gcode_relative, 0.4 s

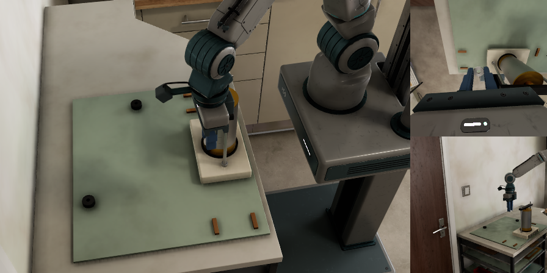R 436 211 232, 0 0 -100, 5 -100 0, 22. Base. Camera 580 893 1059, -13 -63 -76, -98 19 0

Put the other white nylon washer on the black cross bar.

G91 G1 X-38.7 Y-51.0 Z54.9 A0.0 B0.0 C0.0 S0.2
